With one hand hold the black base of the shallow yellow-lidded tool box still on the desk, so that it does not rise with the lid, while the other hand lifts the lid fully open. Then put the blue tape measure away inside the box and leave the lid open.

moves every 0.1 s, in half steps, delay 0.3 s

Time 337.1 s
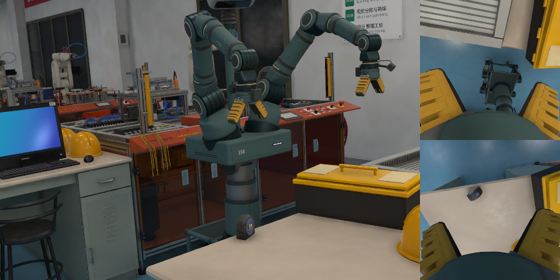C511 R525564664500600500578500562087e490482733 L650557746500600500422500438087e613483818

hold
R505510506507510498500 L494504491
R512524514519524491500 L485512474501498498500
R520542520530538487500 L474520454502496497500
R527556527533546485500 L465526439505494496493
R532566534536548485500 L461530431505494496500
R535568541537548483497 L459532427502494497491
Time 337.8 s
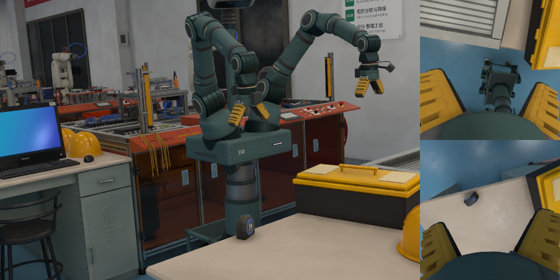C511 R527566666504600508584492553087e491483732 L648558743501600500422501437087e612483816

R534568538537548483500 L459532427502494497500
R534570538537548483495 L456532425502494497490
R534570535536548485500 L456532425502496497500
R535572536536548485495 L457532426502496497490
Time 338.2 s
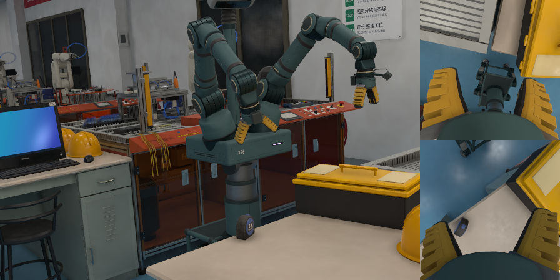C511 R533580673521593529595473517084e493489725 L640564729503600503425504434072e611488804

R535574536537548483500 L456532425502494497500
R533574532536548482495 L456534425502494497490
R531574528535548483500 L457534426502494497500
R533576527536550485494 L457534426502496497489
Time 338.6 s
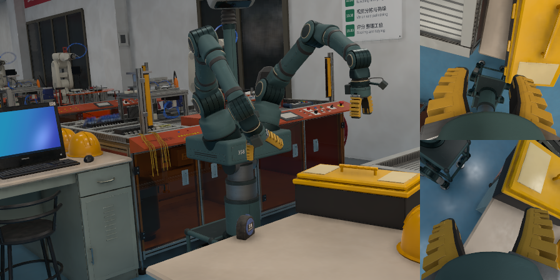C511 R542596681546578542589463471075e493499715 L630572712505600507428508431055e606498786

R534576525536550485500 L457536426501496496500
R532578524537548483496 L457538426501494496491
R530580520536550482500 L458544429504494495500
R529580514535550483500 L463548433504494495500
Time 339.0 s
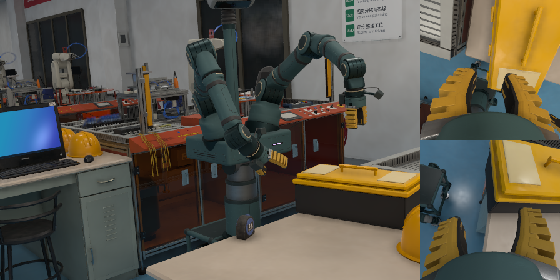C511 R548610686565564541571466439066e490508709 L622578698507599509430511429037e601506776

R527578510535548483500 L468556442502496497500
R525572506535548483500 L478560456502496497500
R519562504533546485500 L487558473502496497500
R516548502530540487500 L497550490502496497500
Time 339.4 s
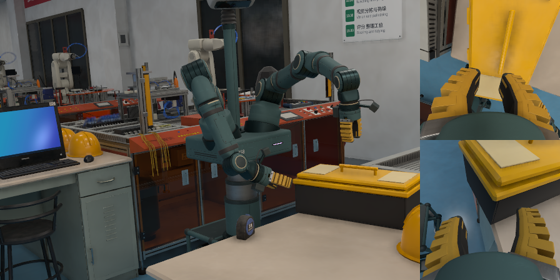C511 R555628690586543527538482409064e484531700 L613588683510599511434515426030e591530760

R509532502519528491500 L502532501501496498500
R504512501508512496500 L503514502
R501502498501504498500
hold
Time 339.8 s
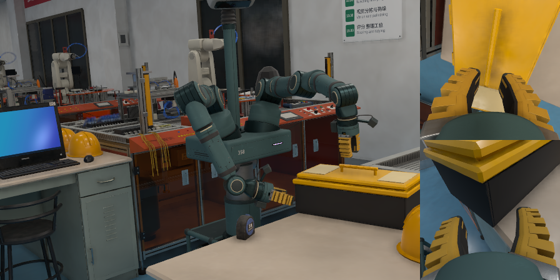C511 R558638691594532511512499401064e479544698 L612598680511598514436517425030e588544756

L500500500
hold
R510498503 L500514503
R529498504 L505534506
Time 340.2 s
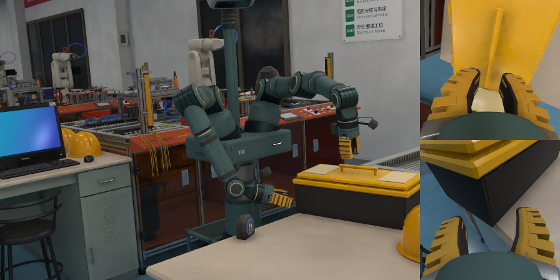C511 R558639690595531508508500400064e477547697 L612599680511598514437517424030e588544755

R545498506 L508552509
R551500505 L510562510
R539500504 L507552508
R528500503 L504536505498500499470
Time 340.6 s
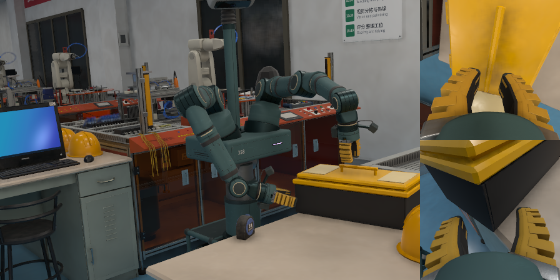C511 R563638691595531508509500400064e480548697 L613605681511598514437517425030e590544756

R512500501 L502516501
R507498500500500500480 L500504500500500500500
hold
R504500501
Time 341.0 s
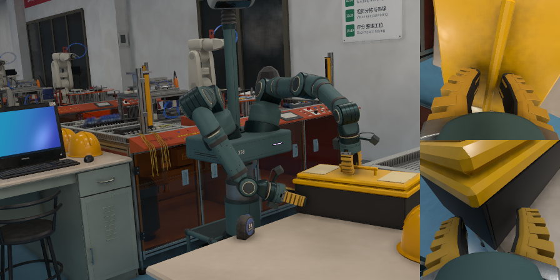C511 R569639692595531508509500400064e483550696 L614612682511598513437517424030e591545756

L500500500
R502500501
hold
hold
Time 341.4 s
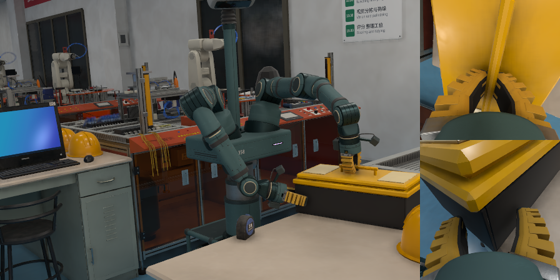C511 R570638692595531508509500400057e483550696 L614613682511599513437517424004e591546756

hold
R504500501500500500493
R504500501500500500504
hold
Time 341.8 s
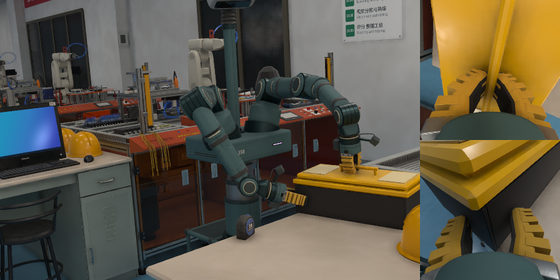C511 R570638692595531508509500400052e483550696 L614613682511599513437517424004e591546756

hold
L503492502495500504500
L505486506487500510500
L510478510481500516500
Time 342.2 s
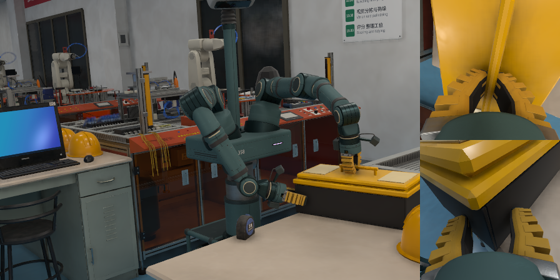C511 R570638692595531508509500400051e483550696 L614613682511599513437517424004e591546756

L512470514477500521500
L513466517475500521500
L514468518475500521500
L516472519475500521500
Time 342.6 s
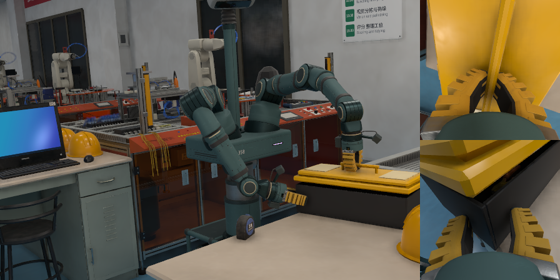C511 R570638692595531508509500400050e483550696 L615610684501600501436502423004e598534761

L517476520475500524500
L518476523475500524500
L519480524476500522500
R506500499 L519482524475500521500
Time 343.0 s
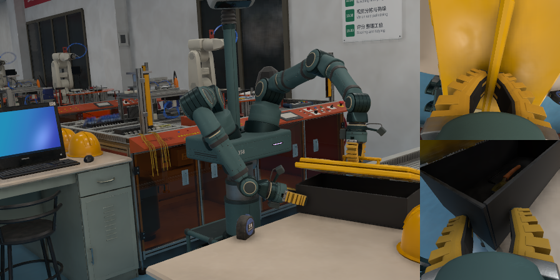C511 R570638692595531508509500400050e483550696 L618606687488598485437481425004e607525768

L521486525473500523500
L523488527475500524500e568510563
L523490527476500522500e568520563
L524492528475500521500
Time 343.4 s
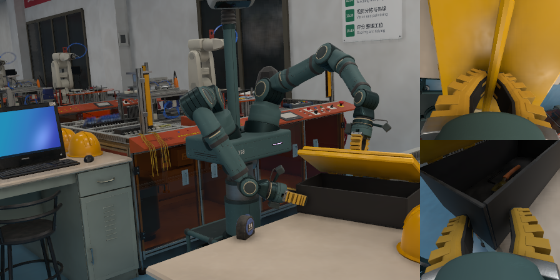C511 R570638692595531508509500400049e483550696 L622601692471589465443454432004e623520783

R504500501 L524496528475500521500
L524498528475500524500
L524502528475500524500
R504500501 L526504529473502523500
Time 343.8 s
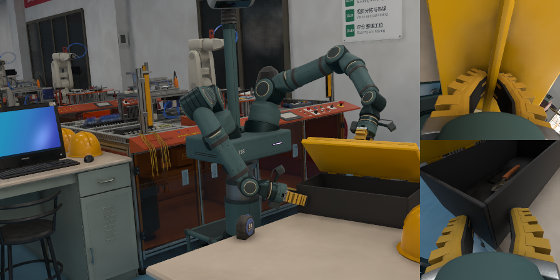C511 R570638692595531508509500400049e483550696 L626599696458576449451434442004e636524796

L525506531472500524500
R504500501 L526508529472500524500
L526512529472500524500
L526514529471500526500
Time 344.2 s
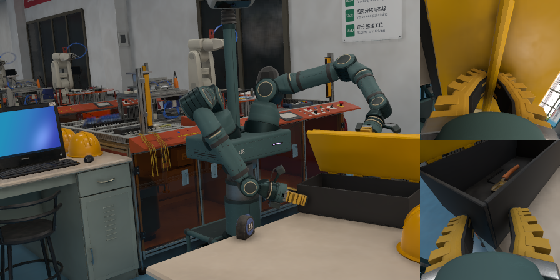C511 R570638692595531508509500400048e483550696 L631598702447556436464417457004e647536809

L526518529471500526500
L526520529474500525500
L524520525475500524500
L522520524476500522500
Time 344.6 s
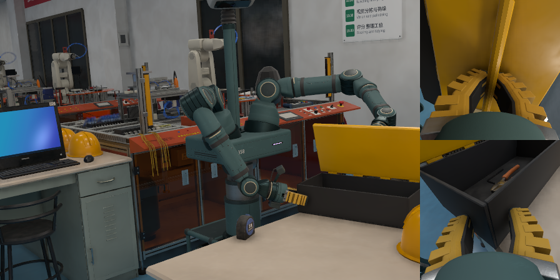C511 R570638692595531508509500400048e483550696 L635599707439531427480405477003e653554821

L519520519479500519500
L515520516483500517500
R503500500500500500521 L512518511485500514516
L508514509
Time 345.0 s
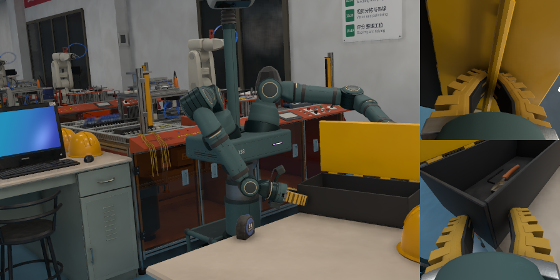C511 R570638692595531508509500400047e483550696 L639602712436508424494400494003e653570827

hold
L502506501502500501500
R503500500
hold
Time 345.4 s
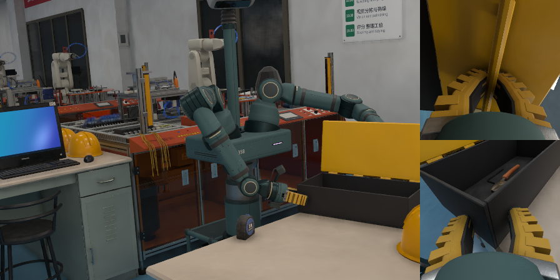C511 R571638692595531508509500400053e483550696 L641604714435498424500400502003e652577828

hold
hold
hold
R478482496500500500497 L508500509
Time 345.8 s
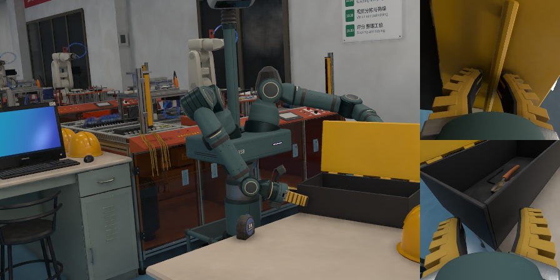C511 R571638692595531508509500400067e484550696 L641604714435499424501400501024e652577829

R454464491499498502500 L517500520
R431454479492490514500 L527498535
R425456467485482527500 L529494541501500498500
R424462449478476536500 L528482543506500495500
R428472437476472539500 L519468541513500490500
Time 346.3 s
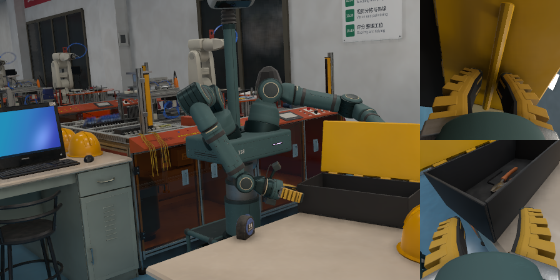C511 R563633690594534510511498401066e480541698 L644604718435499424501400501024e652576831

R432482427476470542500 L505456536519500484500
R432486420475468544497 L498452533523500482500
R437488421475470544500 L494454528522500484500
R436488418473470543500 L493454522520500483500
